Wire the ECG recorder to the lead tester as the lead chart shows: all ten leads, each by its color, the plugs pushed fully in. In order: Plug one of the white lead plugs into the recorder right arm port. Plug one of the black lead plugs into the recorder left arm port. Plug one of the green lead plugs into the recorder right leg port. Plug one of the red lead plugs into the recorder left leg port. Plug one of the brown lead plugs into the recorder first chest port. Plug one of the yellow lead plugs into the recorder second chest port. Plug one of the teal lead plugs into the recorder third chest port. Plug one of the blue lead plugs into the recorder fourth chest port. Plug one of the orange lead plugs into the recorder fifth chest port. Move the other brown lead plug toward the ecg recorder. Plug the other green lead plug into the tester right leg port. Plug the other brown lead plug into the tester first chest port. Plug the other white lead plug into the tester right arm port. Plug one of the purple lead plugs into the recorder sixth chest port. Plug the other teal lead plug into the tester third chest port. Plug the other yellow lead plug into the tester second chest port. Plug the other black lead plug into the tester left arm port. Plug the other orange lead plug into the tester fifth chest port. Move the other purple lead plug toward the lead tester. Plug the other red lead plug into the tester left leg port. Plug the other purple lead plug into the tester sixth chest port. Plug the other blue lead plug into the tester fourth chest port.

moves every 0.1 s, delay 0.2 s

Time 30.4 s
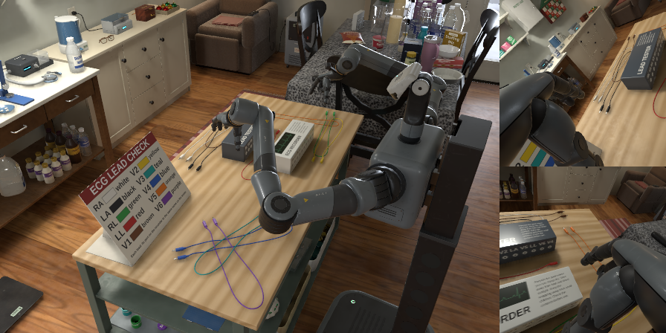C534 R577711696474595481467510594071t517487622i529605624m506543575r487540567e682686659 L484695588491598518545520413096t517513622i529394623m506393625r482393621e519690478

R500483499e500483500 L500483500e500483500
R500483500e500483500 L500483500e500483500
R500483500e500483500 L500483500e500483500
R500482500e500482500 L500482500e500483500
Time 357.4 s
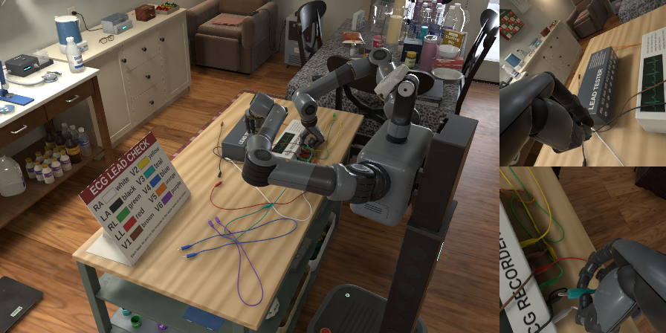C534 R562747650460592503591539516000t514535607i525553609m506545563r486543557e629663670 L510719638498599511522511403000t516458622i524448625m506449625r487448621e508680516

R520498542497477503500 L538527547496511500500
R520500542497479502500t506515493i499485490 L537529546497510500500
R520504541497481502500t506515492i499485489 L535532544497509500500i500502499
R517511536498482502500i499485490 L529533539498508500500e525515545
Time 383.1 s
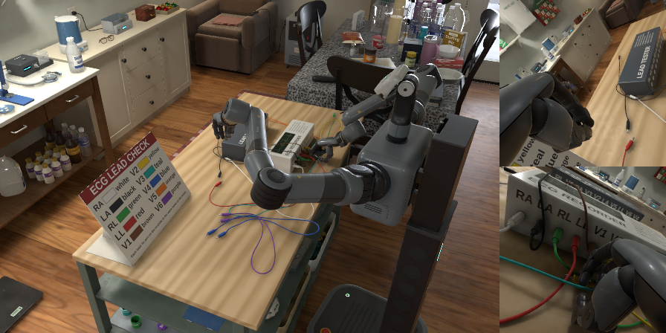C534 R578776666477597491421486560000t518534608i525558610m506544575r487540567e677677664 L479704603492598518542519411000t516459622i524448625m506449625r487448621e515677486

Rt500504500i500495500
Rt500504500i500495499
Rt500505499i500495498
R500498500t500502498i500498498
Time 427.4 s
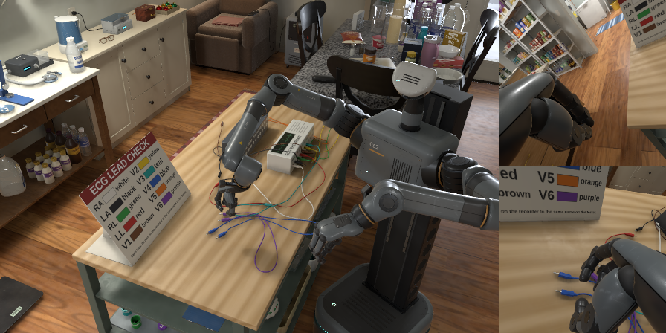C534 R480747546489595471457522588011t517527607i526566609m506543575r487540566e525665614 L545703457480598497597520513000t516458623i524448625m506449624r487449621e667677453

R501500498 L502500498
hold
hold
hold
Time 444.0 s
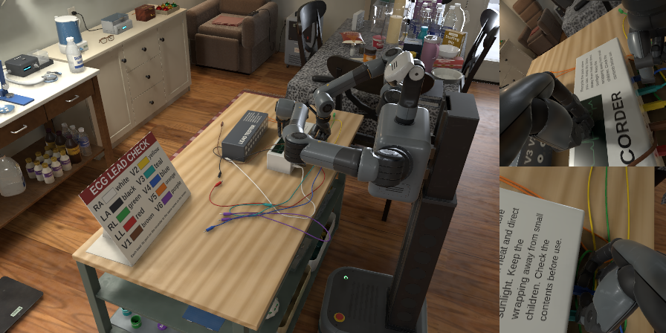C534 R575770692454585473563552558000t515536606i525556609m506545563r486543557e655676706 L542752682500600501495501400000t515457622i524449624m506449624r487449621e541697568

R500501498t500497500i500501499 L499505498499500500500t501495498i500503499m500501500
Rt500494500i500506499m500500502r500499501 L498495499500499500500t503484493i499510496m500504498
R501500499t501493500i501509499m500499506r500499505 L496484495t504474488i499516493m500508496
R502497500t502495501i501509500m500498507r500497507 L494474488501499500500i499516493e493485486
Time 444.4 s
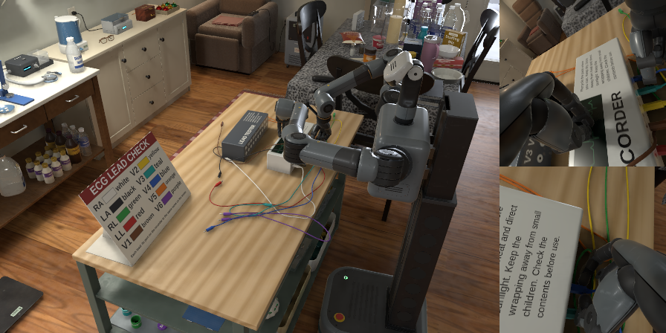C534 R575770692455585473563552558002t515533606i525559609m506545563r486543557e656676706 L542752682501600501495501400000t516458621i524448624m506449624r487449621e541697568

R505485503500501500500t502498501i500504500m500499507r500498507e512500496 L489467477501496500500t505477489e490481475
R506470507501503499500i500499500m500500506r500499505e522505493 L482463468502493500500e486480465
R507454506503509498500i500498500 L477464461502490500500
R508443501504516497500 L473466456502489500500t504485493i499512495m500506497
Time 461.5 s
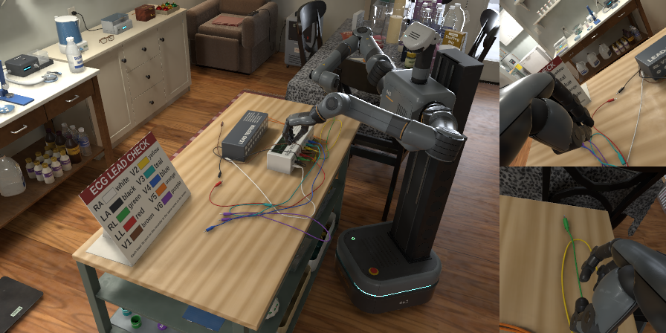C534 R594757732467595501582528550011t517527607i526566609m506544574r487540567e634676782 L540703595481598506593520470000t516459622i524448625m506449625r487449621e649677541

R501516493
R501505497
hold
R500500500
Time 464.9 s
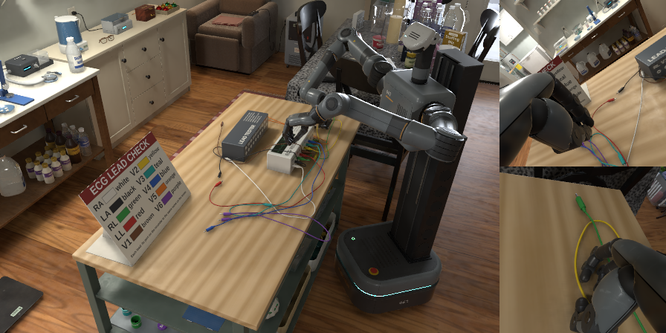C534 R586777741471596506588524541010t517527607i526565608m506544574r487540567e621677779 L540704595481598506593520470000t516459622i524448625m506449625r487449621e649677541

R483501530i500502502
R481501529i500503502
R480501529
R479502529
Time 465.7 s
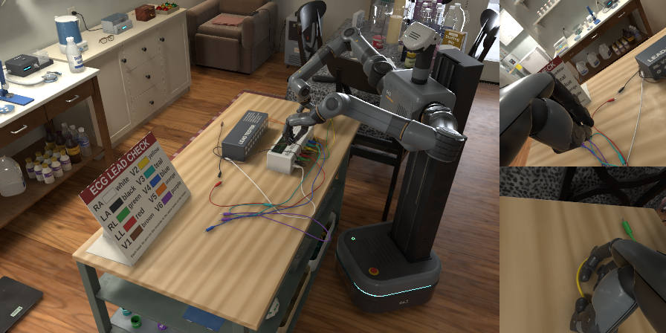C534 R570777765471596506588524541011t517527607i526566609m506544574r487540567e624677780 L540703595481598507593520470000t516459622i524448625m506449625r487449621e649677541

R476502530
R477502529i500502502e486500494
R479502526e486500494
R486501516
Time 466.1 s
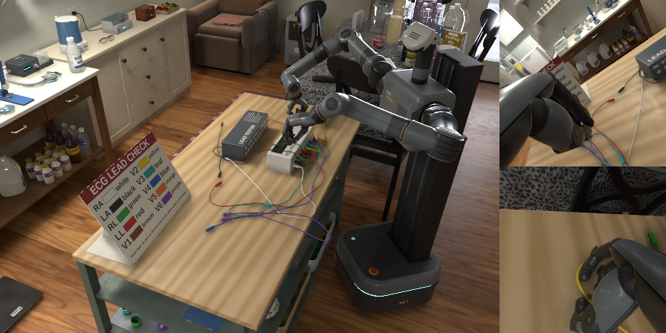C534 R560777777471596506588524541011t517527607i526566609m506544574r487540567e620678779 L540704595481598506593520470000t516459622i524448625m506449625r487449621e649677541

hold
R499502502
hold
hold
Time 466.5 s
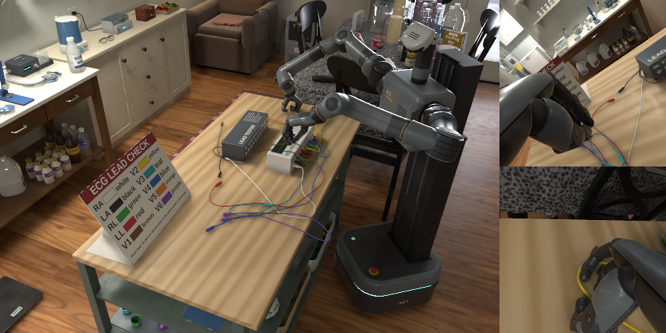C534 R554777784471596506588524541011t517527607i526565609m506544574r487540567e617678777 L540704595481598506593520470000t516459622i524448625m506449625r487449621e649677541

R499502501500500500500
R496502504i500503501
R488502514
R481502522500500500500
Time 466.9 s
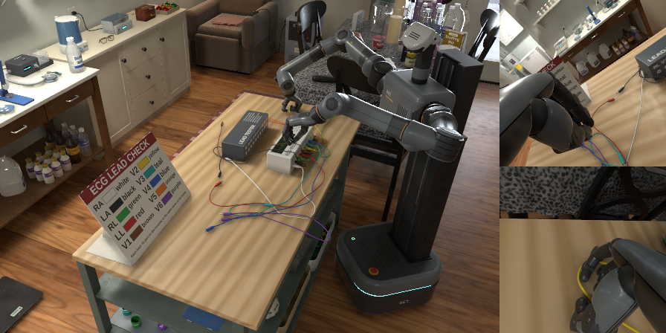C534 R554777784471595507588524541011t517527607i526565609m506544574r487540567e616678777 L540704595481598506593520470000t516459622i524448625m506449625r487449621e649677541

R479502524
R479502524 Lt501498500
R480502523i500501501
R481502523
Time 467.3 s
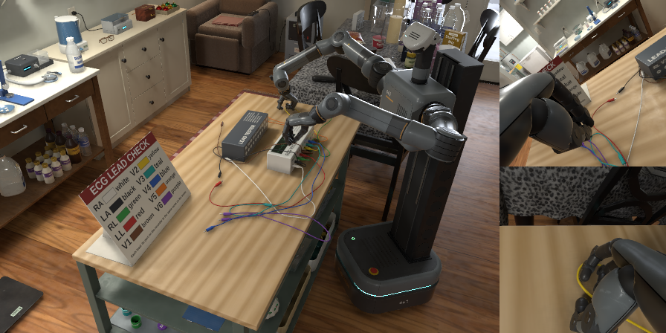C534 R549777790471596507588524541011t517527607i526566609m506544574r487540567e612679775 L540703595481598506593520470000t516459622i524448625m506449625r487449621e649677541

R482502521
R484502519
R486503518
R488503515
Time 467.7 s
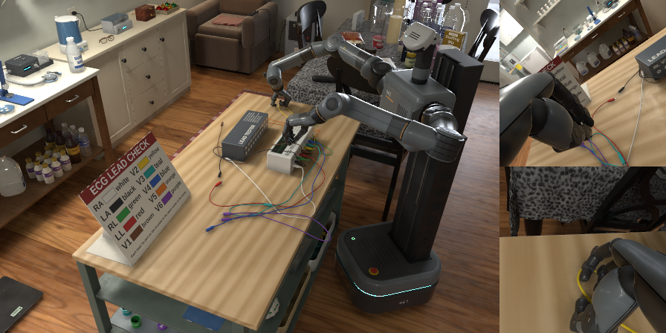C534 R539777800471596507588524541011t517527607i526566609m506544574r487540567e605683772 L540703595481598506593520470000t516458623i524448625m506449625r487449621e649677541

R492503509
hold
R498502504i500501502
hold
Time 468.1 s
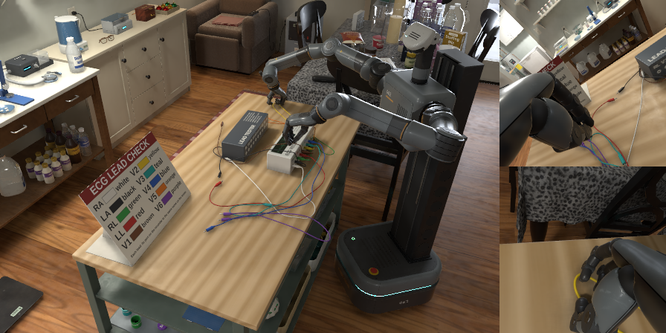C534 R535777805472596507588523541011t517527607i526566609m506544574r487540567e601687770 L540704595481598507593520470000t516458623i524448625m506449625r487449621e649677541

hold
hold
hold
Ri500502501
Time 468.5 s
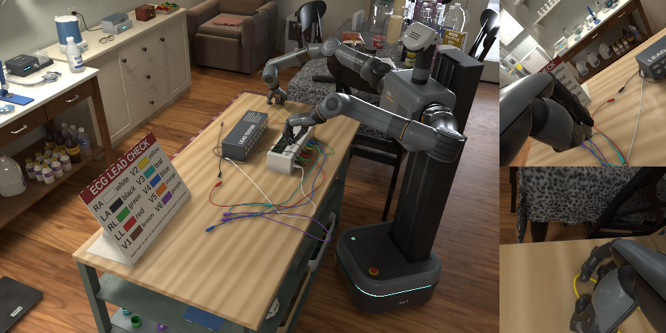C534 R535777805471595507588524541011t517527607i526565609m506544574r487540567e601687770 L540703595481598507593520470000t516458623i524448625m506449625r487449621e649677541

hold
R501501500
R504500496
R506499493i500502501
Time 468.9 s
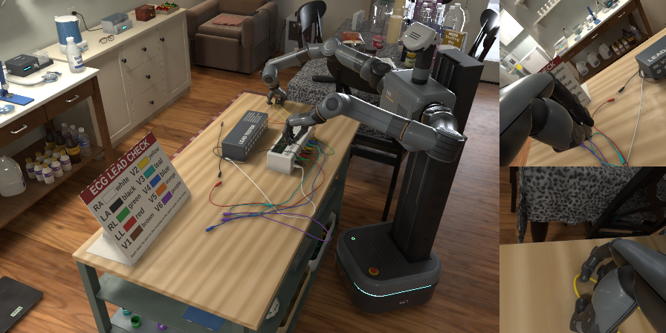C534 R535777805471595507588524541011t517527607i526565609m506544574r487540567e601687770 L540703595481598507593520470000t516458623i524448625m506449625r487449621e649677541

R507497492
R505491492501499499500
R503484493502497499500i500501500
R501475487503494499500i500499499
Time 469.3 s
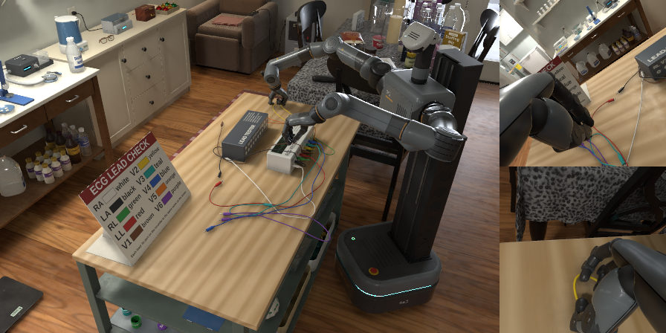C534 R537776803471595507588524541011t517527607i526566610m506544574r487540567e604684771 L539704595481598506593520470000t516458623i524448625m506449625r487449621e649677541

R502467480504493498500
R501459471504491498500
R500454464505490498500
R500455461506490497500
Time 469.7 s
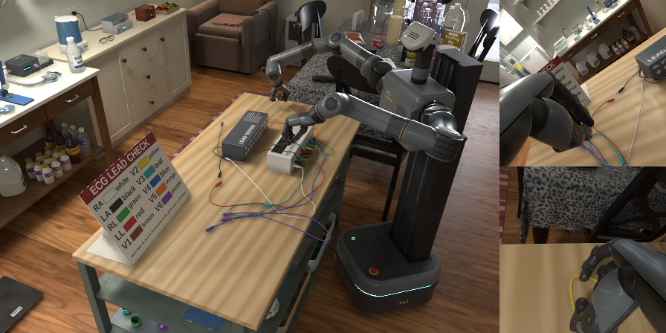C534 R539766797472596509585520549011t517527607i526566609m506544574r487540567e609679773 L539704596481598506593520470000t516458623i524448625m506449625r487449621e649677541

R500457461506490497500e504487498
R499464465505491498500e501488496
R499471471504493498500
R500483483502496498500
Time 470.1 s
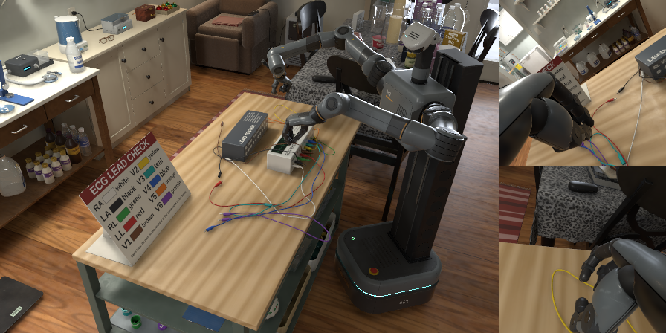C534 R539747781473596512577513563011t517527607i526566609m506544574r487540567e614673774 L540703595481598506593520470000t516458623i524448625m506449625r487449621e649677541

R500494494
R500499499
hold
R500501500
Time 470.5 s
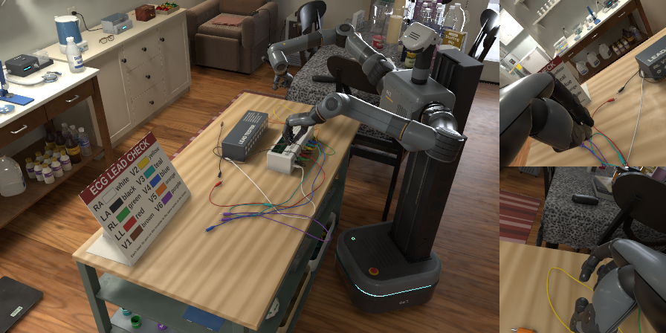C534 R539738773474595514572510569011t517527607i526566609m506544574r487540567e613670773 L540704595481598506593520470000t516458623i524448625m506449625r487449621e649677541

R501512497500501499500
R502526493500502499500
R502535491500503498500
R502537490500503498500
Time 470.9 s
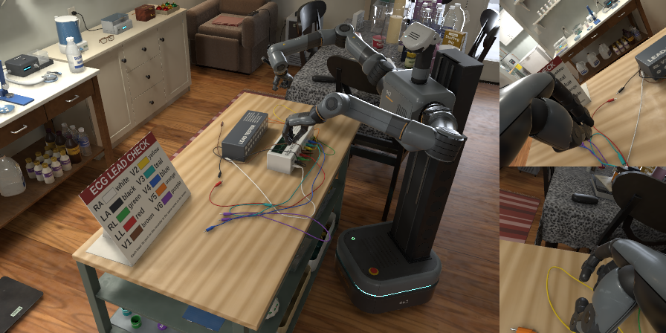C534 R539740773475596514573509568011t517527607i526566609m506544574r487540567e612671773 L540703595481598506593520470000t516458623i524448625m506449625r487449621e649677541

R502537491500503498500
R503537491500503498500
R503537491500503498500
R503536491500503499500
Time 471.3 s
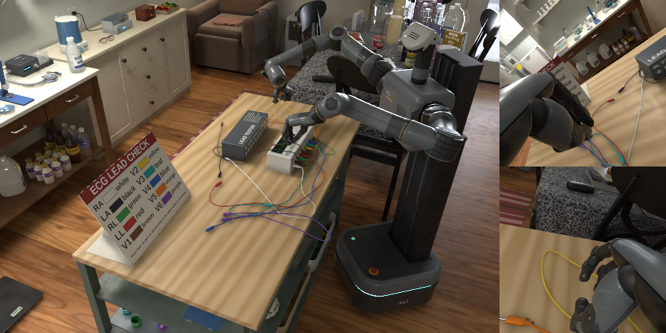C534 R540756769478596516576507565011t517527607i526566609m506544574r487540567e606673769 L539704595481598506593520470000t516458623i524448625m506449625r487449621e649677541

R502525493
R501510497
R500500500499500500500
R500499500
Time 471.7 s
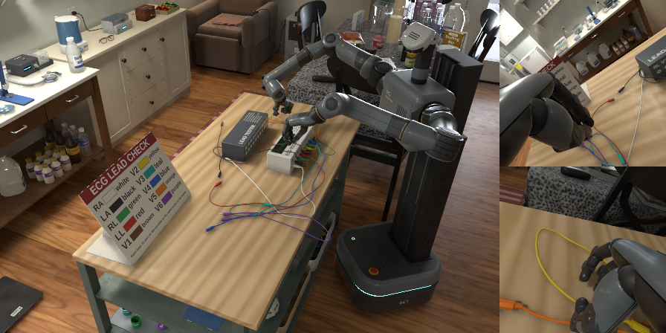C534 R541771765481597517579505562011t517527607i526566609m506544574r487540567e599678766 L539704595481598506593520470000t516458623i524448625m506449625r487449621e649677541

hold
R500502500
R500504501
R500505501
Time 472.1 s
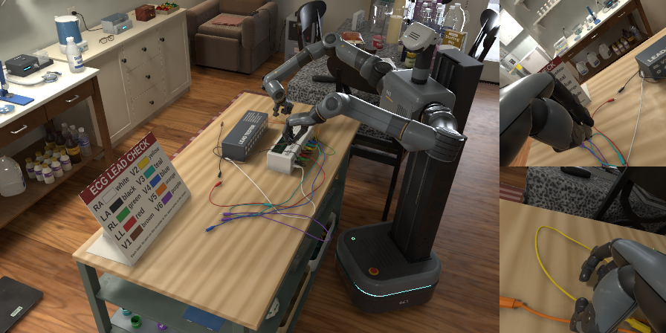C534 R541771765481597516579505562011t517527607i526566609m506544574r487540567e599678766 L540703595481598506593520470000t516458623i524448625m506449625r487449621e649677541

R500505501
R501505501500500499500
R501505501 Lt500499499
R500505501e497499497
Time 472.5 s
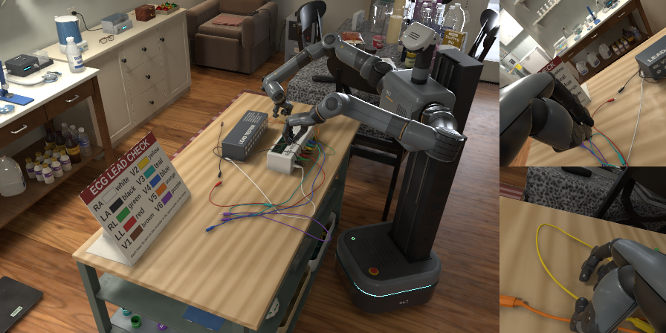C534 R541773765481597516579505562011t517527607i526566609m506544574r487540567e598679765 L540704595481598506593520470000t516458623i524448625m506449625r487449621e649677541

R500505501500499500500
R500505500
R500506501 Lt501498500
R500506500
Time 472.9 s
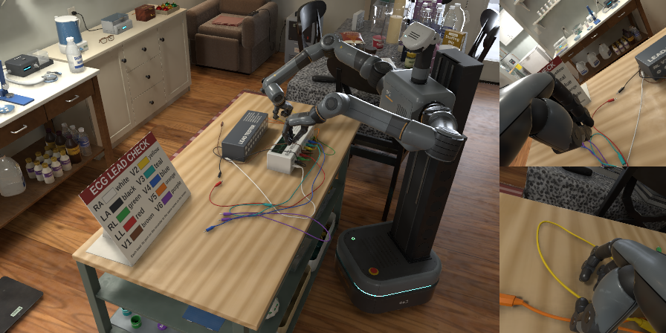C534 R541775766482597516578505562011t517527607i526566609m506544574r487540567e597679764 L540703595481598506593520470000t515459622i524448625m506449625r487449621e649677541

R500505500
R500505500
R500505500
R500500500
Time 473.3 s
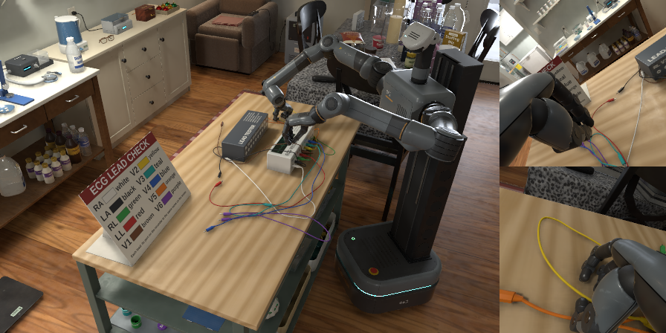C534 R541778766482597516578504562011t517527607i526566609m506544574r487540567e596681764 L540704595481598506593520470000t516459622i524448625m506449625r487449621e649677541

R500499500t500500501
hold
hold
hold
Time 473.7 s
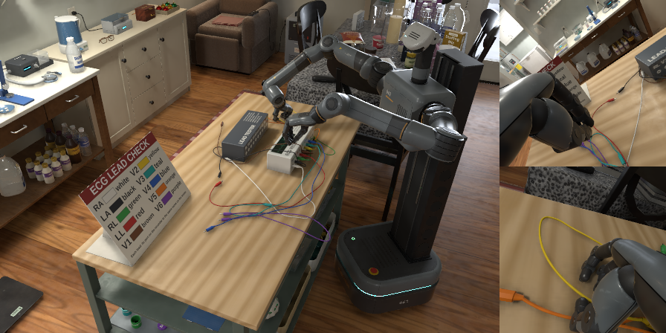C534 R541778766482597516578504562011t517527607i526566609m506544574r487540567e596681764 L540704595481598506593520470000t516459622i524448625m506449625r487449621e649677541

hold
hold
R502501506500501500500
R505502513500501501500
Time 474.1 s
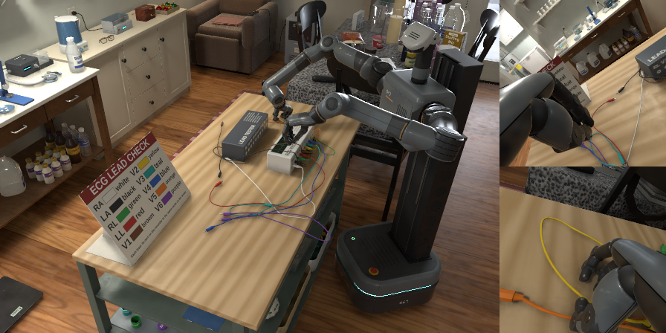C534 R541778766482597516578504562011t517527608i526566609m506544574r487540567e596681764 L540704595481598506593520470000t516459622i524448625m506449625r487449621e649677541

R507502518t501499500
R507501520
R507501523
R508501524
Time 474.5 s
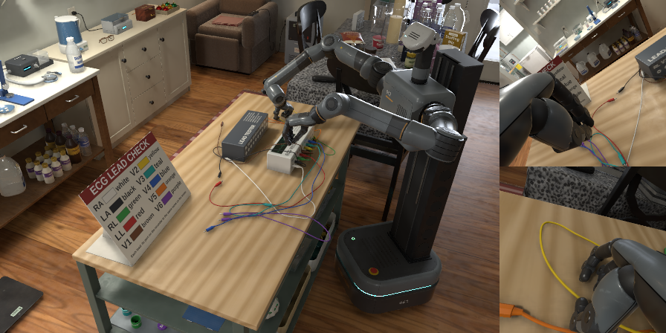C534 R543778770481597516579505562011t517527608i526566609m506544574r487540567e598680766 L540704595481598506593520470000t516459622i524448625m506449625r487449621e649677541

R508501525
R508501525
R507501524
R507501521t499501500
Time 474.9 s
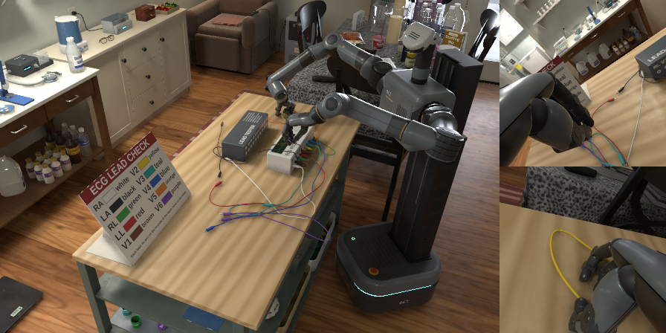C534 R546778780481597516579505562011t518527608i526565609m506544574r487540567e603680770 L540704595481598506593520470000t516459622i524448625m506449625r487449621e649677541

R506501519
R505501515
R503501509
hold
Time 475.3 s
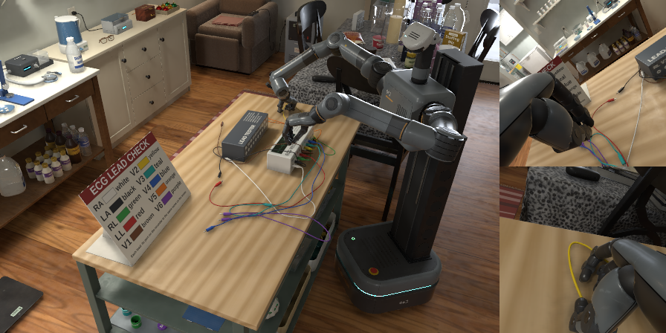C534 R549778789481597516579505562011t517527607i526565609m506544574r487540567e607680773 L540704595481598506593520470000t516459622i524448625m506449625r487449621e649677541

hold
hold
hold
Rt501500501
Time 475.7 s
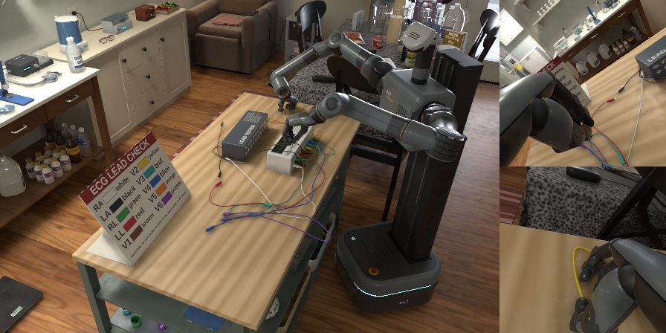C534 R549778792481597516579505562011t517527607i526565609m506544574r487540567e608680773 L540704595481598506593520470000t516459622i524448625m506449625r487449621e649677541

hold
hold
hold
hold
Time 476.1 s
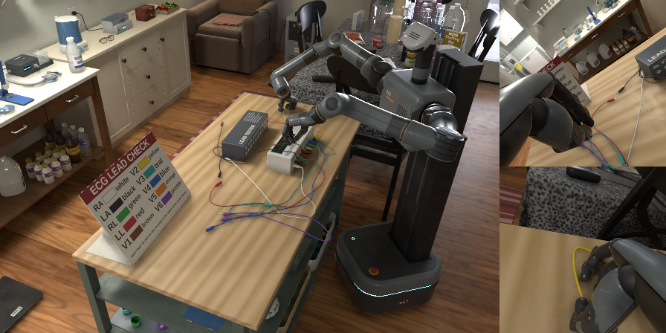C534 R550778792481597516579505562011t517527607i526565609m506544574r487540567e608680773 L540704595481598506593520470000t516459622i524448625m506449625r487449621e649677541

hold
hold
hold
hold
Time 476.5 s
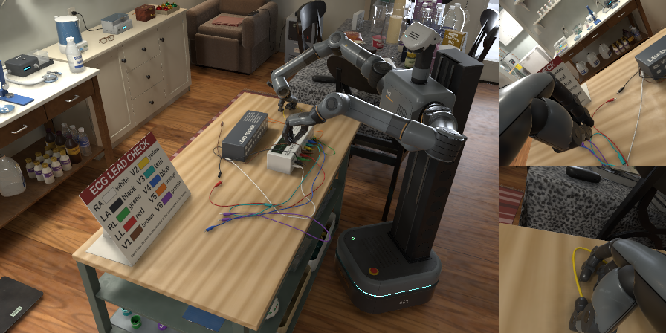C534 R550778792481597516579505562011t517527608i526566609m506544574r487540567e608680773 L540704595481598506593520470000t516459622i524448625m506449625r487449621e649677541

hold
Rt500499500i500501501
hold
hold
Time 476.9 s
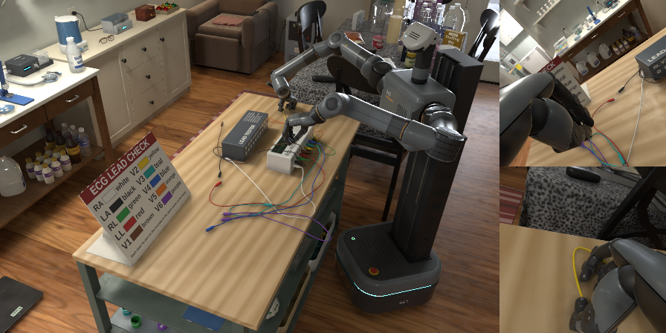C534 R550778792481597516579505562011t517527608i526566609m506544574r487540567e608680773 L540704595481598506593520470000t516459622i524448625m506449625r487449621e649677541

hold
Ri500501501
hold
hold
